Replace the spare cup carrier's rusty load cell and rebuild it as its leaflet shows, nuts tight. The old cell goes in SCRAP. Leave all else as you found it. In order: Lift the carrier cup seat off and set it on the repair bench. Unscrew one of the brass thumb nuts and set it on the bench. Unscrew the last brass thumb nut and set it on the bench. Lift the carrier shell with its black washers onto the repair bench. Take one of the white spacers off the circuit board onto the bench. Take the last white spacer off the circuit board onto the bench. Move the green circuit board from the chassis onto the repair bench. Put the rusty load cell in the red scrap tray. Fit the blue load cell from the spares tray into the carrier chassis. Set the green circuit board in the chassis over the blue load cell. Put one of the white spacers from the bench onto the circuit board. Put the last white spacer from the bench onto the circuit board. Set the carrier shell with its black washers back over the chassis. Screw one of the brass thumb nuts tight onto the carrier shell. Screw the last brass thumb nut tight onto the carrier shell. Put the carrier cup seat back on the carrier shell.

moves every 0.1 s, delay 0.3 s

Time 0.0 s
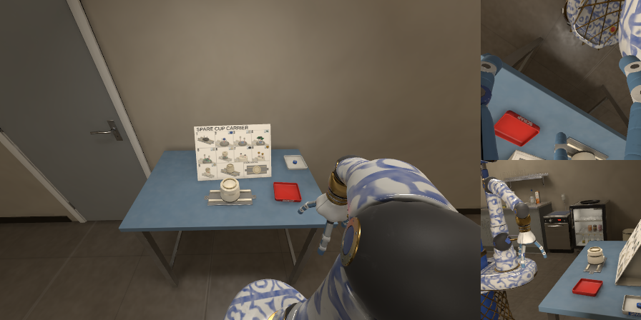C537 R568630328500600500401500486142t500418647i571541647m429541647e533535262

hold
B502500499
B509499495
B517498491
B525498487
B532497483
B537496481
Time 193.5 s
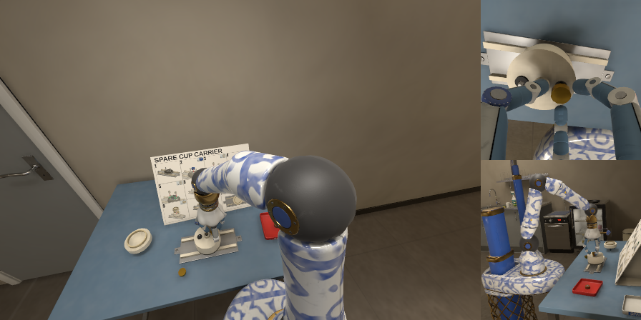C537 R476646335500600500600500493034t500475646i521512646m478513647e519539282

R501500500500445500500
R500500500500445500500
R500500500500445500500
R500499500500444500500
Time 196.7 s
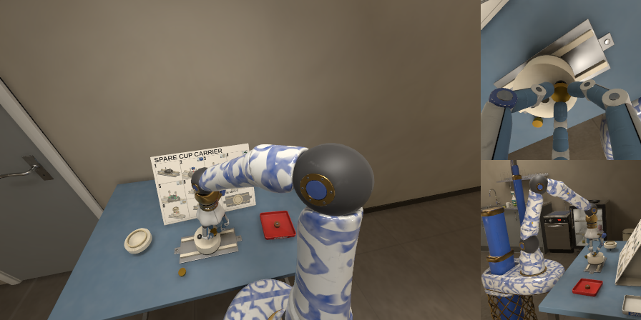C537 R476645335500600500558500418020t500482645i516509645m485508645e530540292

R501500500500553500500i483492490
R500500500500553500500
R500500500500552500500
R501500500500552500500
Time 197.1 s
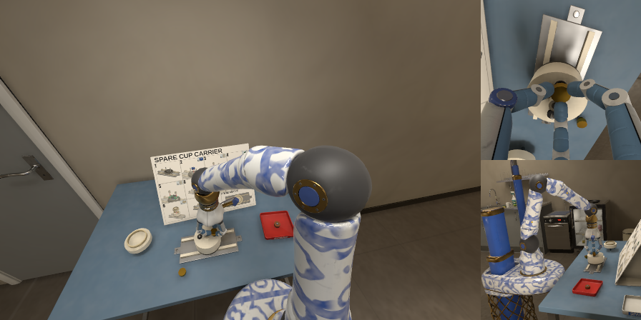C537 R476646335500600500481500402019t500482645i516508645m485509645e528539289

R501500500500552500500
R500500500500553500500
R500500500500553500500
R500500500500553500500t500512494i483492491m516489490
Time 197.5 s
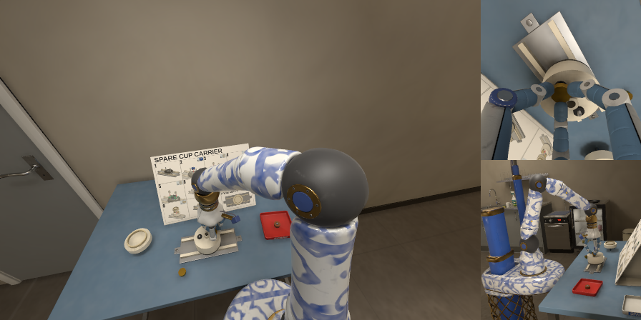C537 R476646335500600500422500437019t500482645i516509645m485509645e526539287

R500500500500553501500
R501500500500553501500
R501500500499552500500
R500500500499553500500
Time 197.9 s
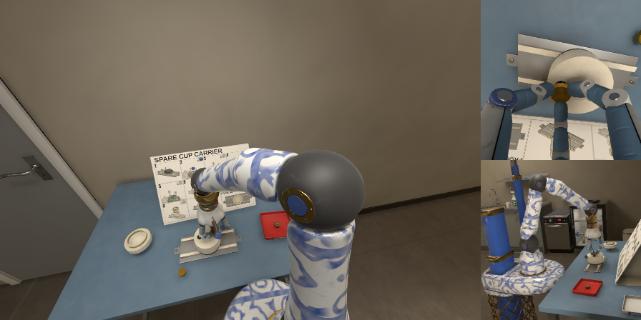C537 R476646335500600500401500514019t500482645i516509645m485509645e524539286

R500500500500553500500
R500500499500553500500t500509496i486495493m512492493
R500500499500552500500t500503499i495498498m504497498
R500500500500549500500t500499500i500501500m499499500
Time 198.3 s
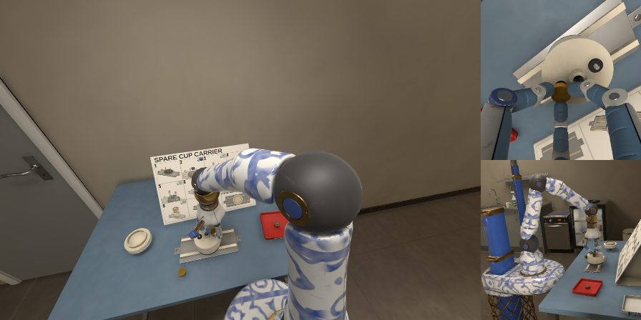C537 R476646335500600500451500587019t500482645i516509645m485509645e522539285

R500500500501531500500t500498500i500502500m498498500
R500501500t500498500i501503500m497499500
Rt500498500i502502500m497499500
Rt500497500i503502500m497500500
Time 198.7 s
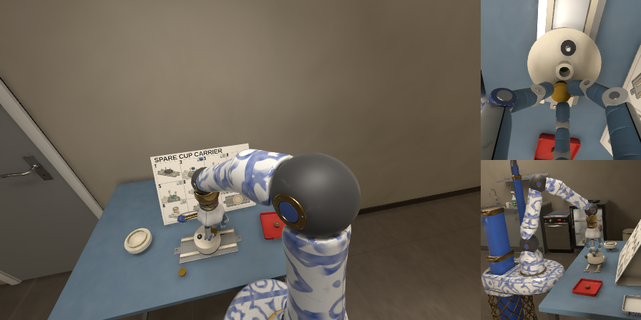C537 R476645335500600499518500598021t500482646i517507645m486511646e521539284

Rm497501500
hold
Rt500498500i501501500m498502500
R500500500500496500500t500499501i500501501m499501501
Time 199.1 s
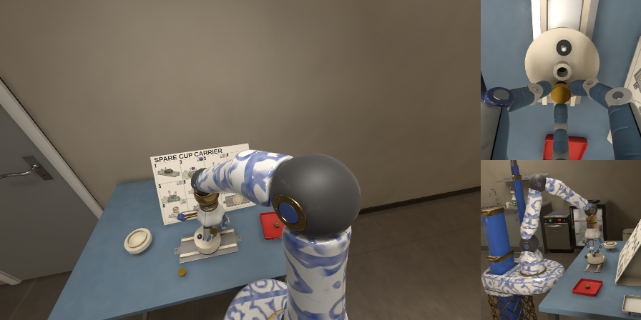C537 R476646335500600500526500596028t500478646i520510646m482510646e521539283

R500500500500479500500i500501501m499501501
R500500500499467500500
R501501500499478500500
R500502500500493500500t500503500i497498500m503498500
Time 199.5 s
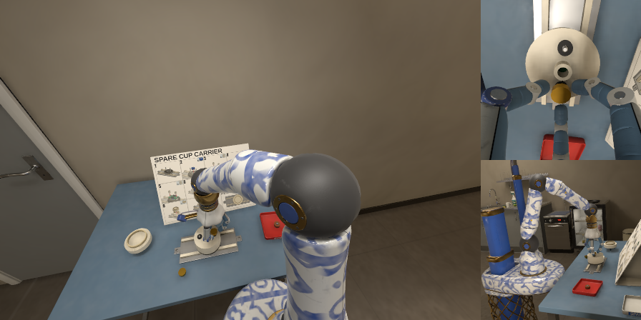C537 R476646335500600500519500598032t500476646i521512646m480512646e521539283

Rt500506500i496497500m508495500
Rt500505500i496497500m504497500
Rt500505500i495497500m505497500
R500500500t500500499i495497500m500500499
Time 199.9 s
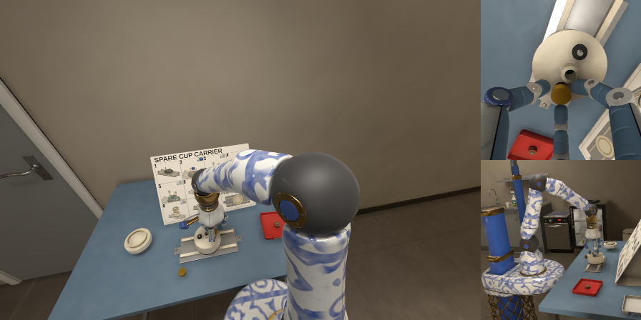C537 R476646335500600500492500600029t500478647i520511647m480512647e522539284

Rt500507497i491495496m511494495
Rt500519490i477487485m525485484
Rt500523488i473485480m529483480
hold
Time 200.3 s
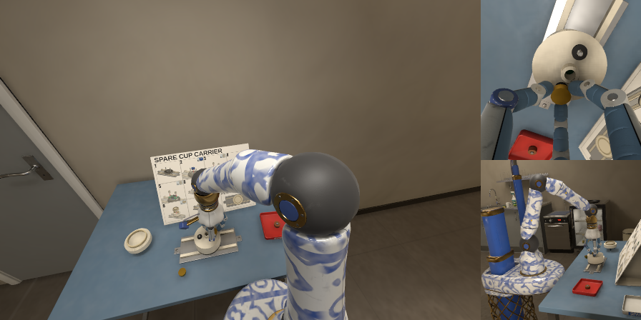C537 R476646335500600500492500600023t500480647i516509648m483510647e522539284

hold
R500499500500508500500
R500499500500516500500
R500499500500518500500
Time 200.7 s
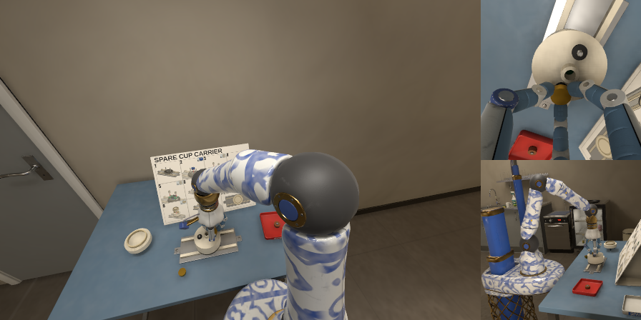C537 R476647335500600500492500600019t500483646i515509646m485509646e521539284

R500499500500518500500
R500499500500518501500t500522487i470487479m526481479
R500499500500518501500t500525485i466487476m528478476
R499499500500518500500t500528483i463487472m530475473
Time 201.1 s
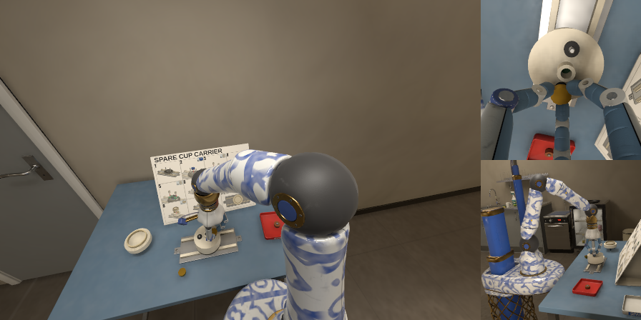C537 R476647335500600500514500599019t500483646i517506646m487511646e521539284

R499499500500518500500t500529482i461486470m531474471
R500499500500517500500i461487470
R500499500500517500500m530473471
R500499501500516500500
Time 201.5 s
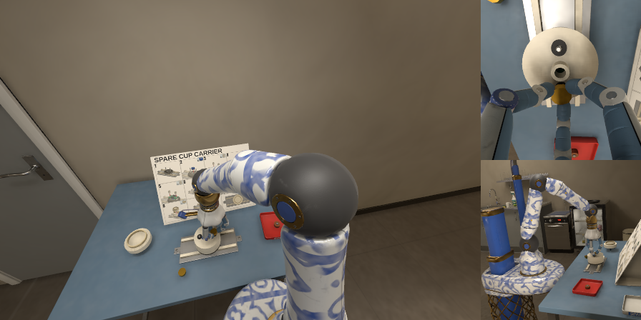C537 R476647335500600499541501591019t500483646i517505646m488512646e521539284

R500499501500514500500
R500499501501509500500i460489469m529472471
R500499501501505500500
R500499501500504500500m529471471
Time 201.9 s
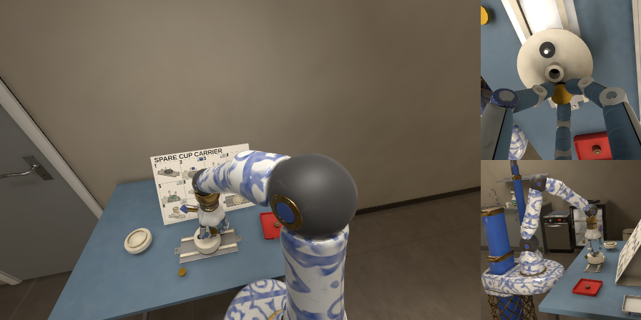C537 R476647335500600499560501580019t500483646i517505646m488512646e521539284

R500499501500505500500
R500499501500505500500t501528482i459490470m528470471
R500499500500504500500
R500499500500504500500t501528482i459491470m528469470
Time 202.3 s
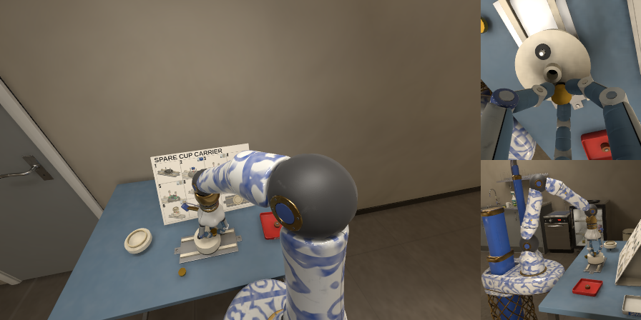C537 R476647335500600500568500573019t500483646i517505646m488512646e520539283

R500499501500504500500
R500499501500503500500
R500500500500499500500t501528482i459492470m528468470
hold
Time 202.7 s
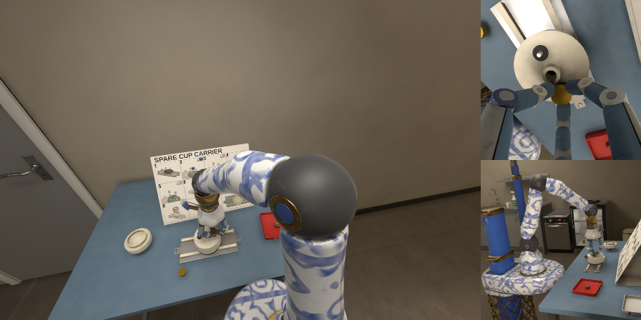C537 R476647335500600500572500569018t500483646i517505646m488511646e520539283

hold
Rt501528482i459492470m527467470
hold
R500500500500497500500t501515492i475495487m516481487
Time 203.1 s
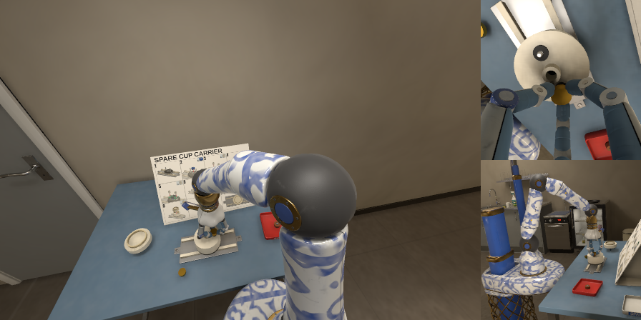C537 R476647335500600499571500570018t500483646i517506646m487511646e520539283

R500500500500490500500t500501500i500499500m501500500
R500500500500489500500t500499500i501500500m500501500
R500500499t500499500i501500500m500501500
R500500499500499500500t500499499i501501499m499501499
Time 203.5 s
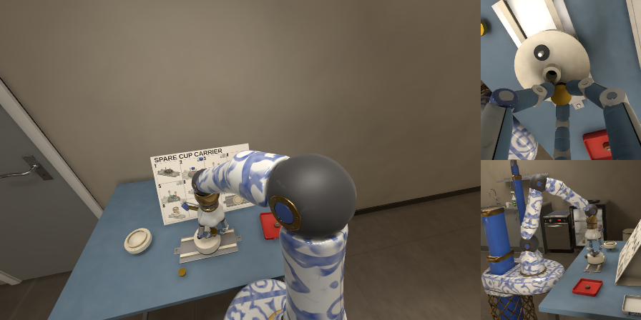C537 R476647335500600500568500574019t500483646i517506646m486511646e520539284

R500500500t500498499i502501499m499501499
Rt500494500i504504500m494502500
Ri504505500m493501500
Ri502504501m495500501
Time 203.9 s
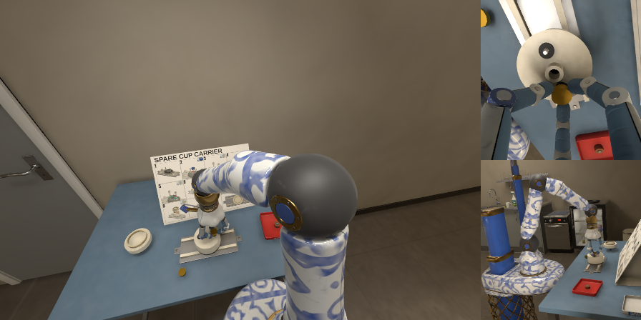C537 R476647335500600500562500579024t500480646i519507646m485513646e520539283

R500496500
R500488500
R498483497500489500500t500500501m500499500
R493483492500470500500
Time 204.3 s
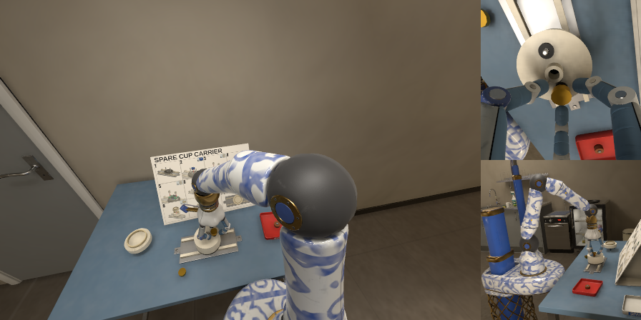C537 R476646335500600499562500579035t500475646i523512647m478514647e520539284

R488489488500458500500
R484499484500455500500
R482505482500454500500
R482507482500454500500
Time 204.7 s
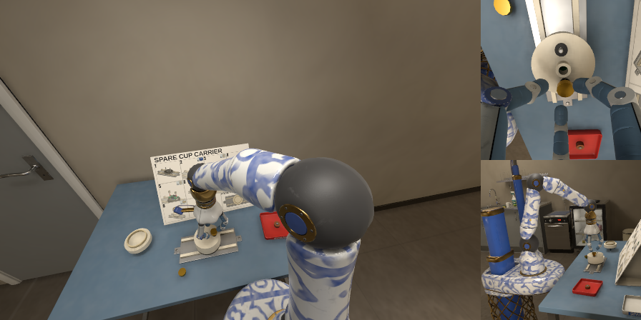C537 R474640333500600500536500593035t500475647i523512647m478513647e522538280

R482508482500454500500
R482509482500455500500
R482509482500455500500
R483509482500455500500
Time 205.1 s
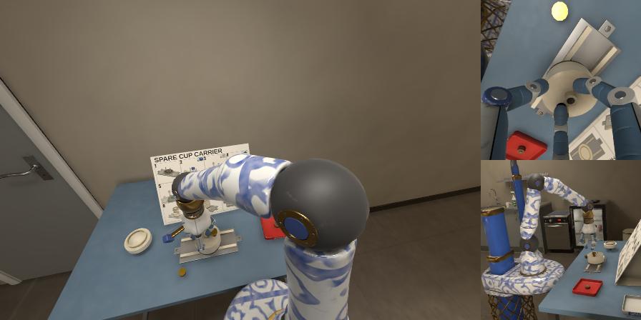C537 R466642325500600500466500594035t500475647i523512647m478513647e521538280

R484511483500454500500
R484514484499454500500
R485516485499455500500
R486517485500455501500
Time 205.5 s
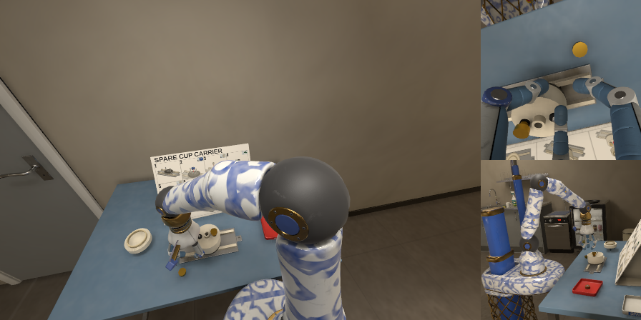C537 R458646317500600501413500549035t500475647i523512647m478513647e518539282

R489517487500457501500
R492517492500462500500
R496514497500473500500
R499508499500488500500
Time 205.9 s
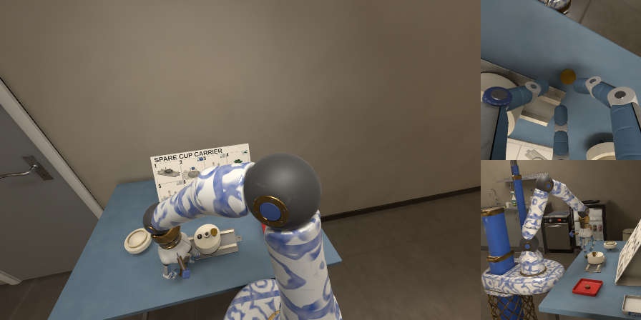C537 R451654310500600500402500481035t500475647i523512647m478513647e513541288

R500503500
hold
hold
hold
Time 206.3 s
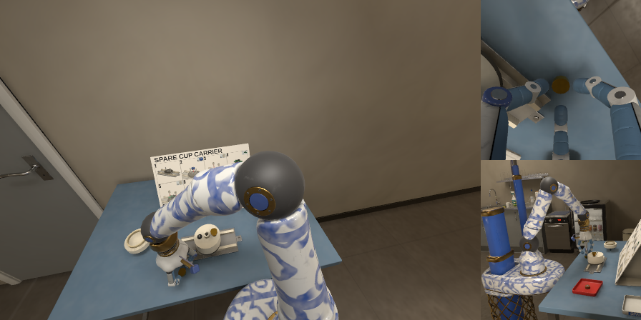C537 R450659308501600500413500450035t500475647i523512647m478513647e510544293

R501505500
R501510500
R501512500
R501511499t500504500i497499500m503498500
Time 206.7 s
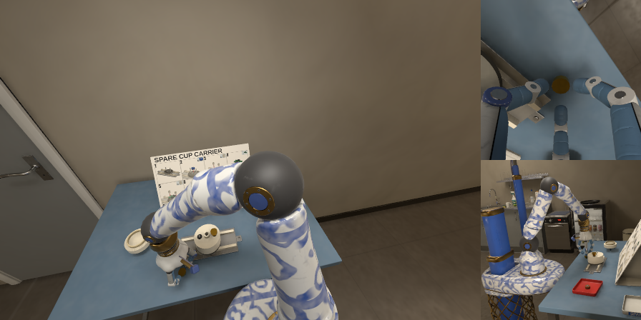C537 R450659309500600500413500451035t500475647i523512647m478513647e510544293

R500506499t500509500i492496500m508495500
R500501500t500503499i497499499m502499499
Rt500506498i491495497m508495497
Rt500511495i486492493m513492493
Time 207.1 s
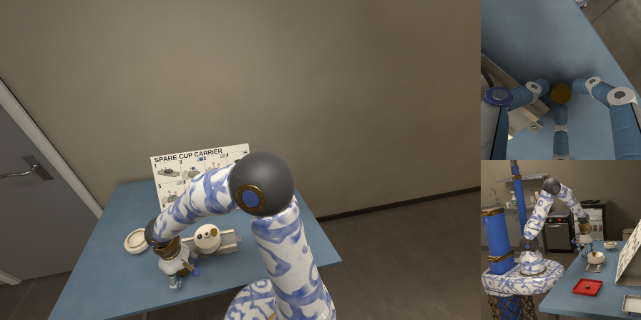C537 R450664308501600500413500451032t500477647i521512647m479512647e508546295

Rt500514494i482490491m517490491
Ri484491492
hold
R500497500
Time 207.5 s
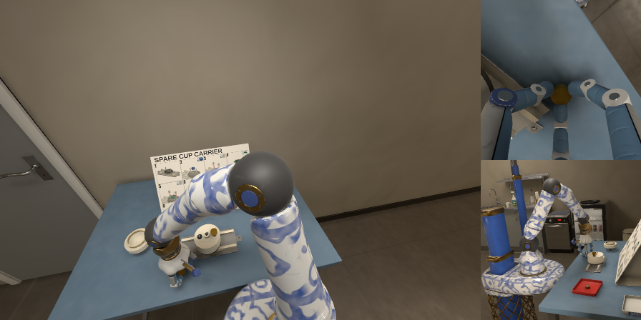C537 R450664309500600500413500451021t500482646i516509646m484509646e508546295

R500494500500497500500
R501485501500484500500
R502477503500469500500
R505475509500460500500
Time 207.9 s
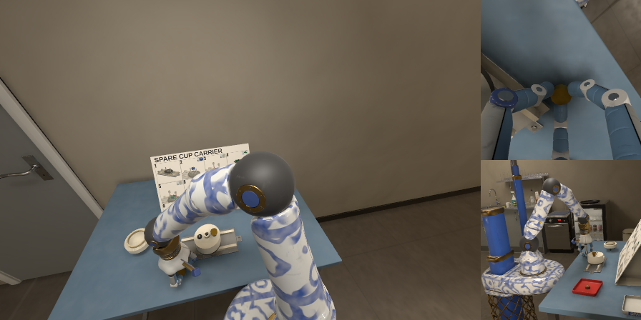C537 R450663309501600500413500450020t500482646i516509646m484509646e508546295

R508476516500455500500
R511478520500453500500
R512480522500453500500e520500508
R512482524500454500500
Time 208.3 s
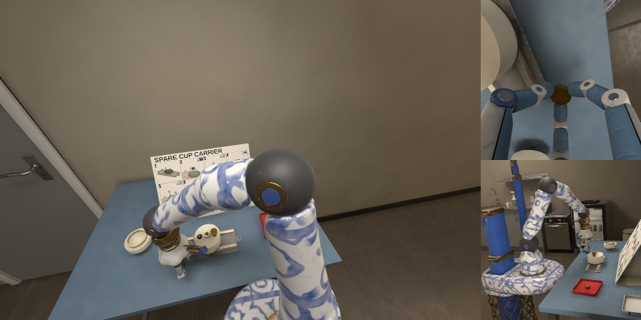C537 R451654311500600500448500415020t500482646i516509646m484509646e514543293

R513485525500454499500
R514486525500453499500
R513487524500454500500
R511495520500459500500
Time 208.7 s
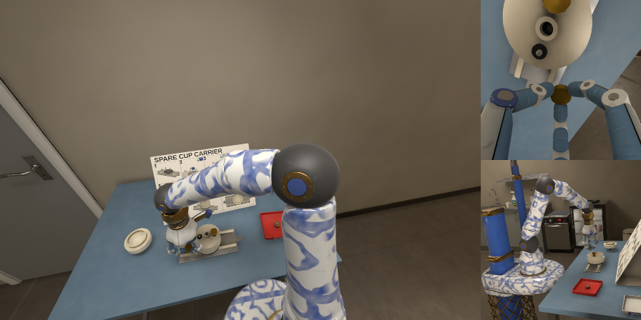C537 R457645322499600500517500401020t500482646i516509646m484509646e523543296

R508504515501467500500
R503507508501481500500
R501505502
R500503499
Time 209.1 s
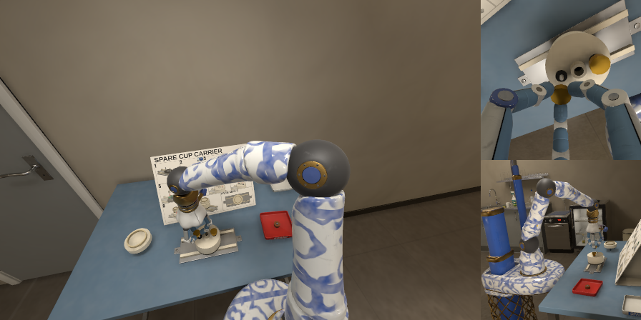C537 R462642331500600499574500432020t500482646i516509646m484509646e531545302

R500501499
hold
hold
hold
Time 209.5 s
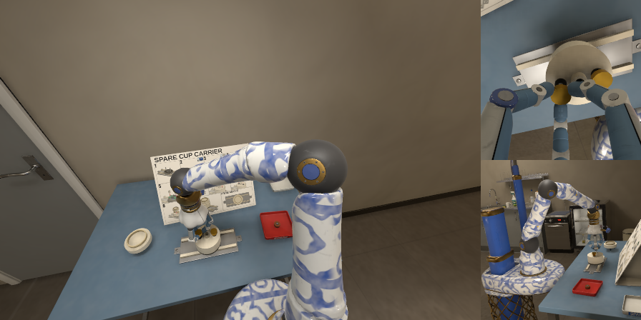C537 R463644332500600500581500441020t500482646i516509646m484509646e532547306

hold
R500501499
R500504499
R500505500i485490491m516492492
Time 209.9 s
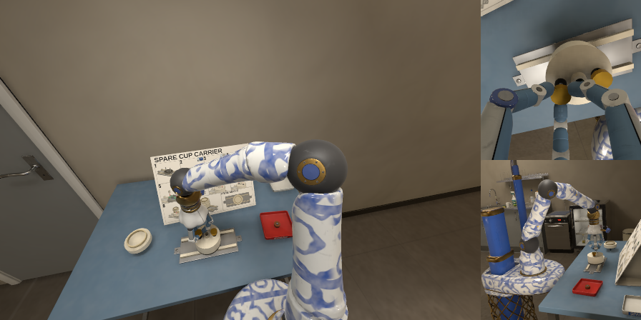C537 R463644332500600500580500441020t500482646i516509646m484509646e532547305

R500504500
R500503500
R500500500
hold
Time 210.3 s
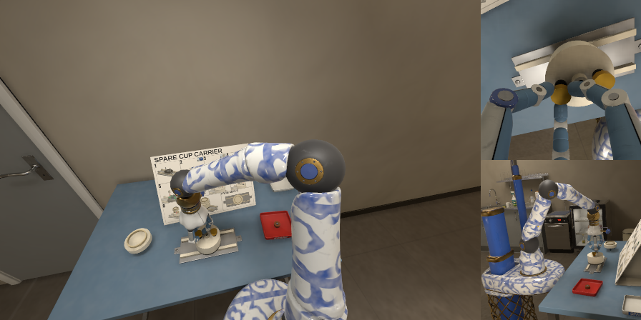C537 R463645332500600500580500441020t500482646i516509646m485509646e532547306

hold
hold
hold
hold
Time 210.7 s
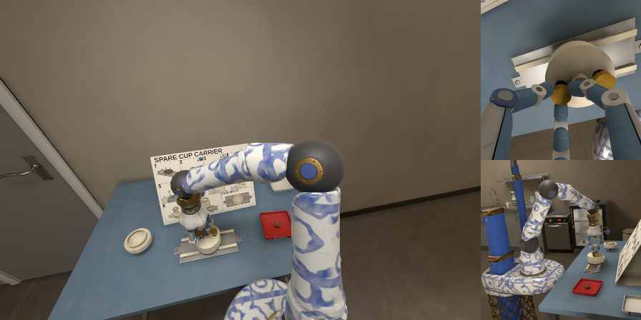C537 R463646332500600500580500441020t500482646i516509646m485509646e531547306

R500500500500504500500
R500500500499524500500t500514494i482490490m516490491
R500500500499546500500t500515493m517490490
R500500500500555500500i481490489m516490491
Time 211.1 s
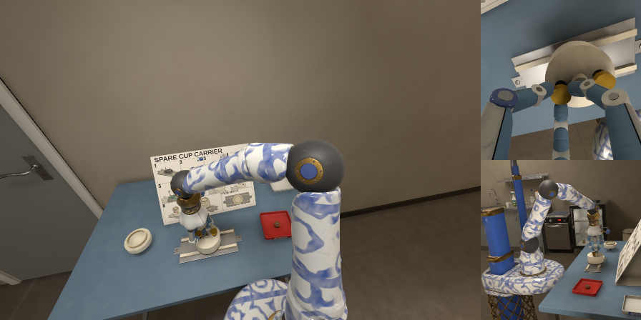C537 R463646332500600500580500440020t500482646i516509646m485509646e531547306

R500500500500556499500
R501500500500557500500
R501500500500557500500
R500500500500557500500
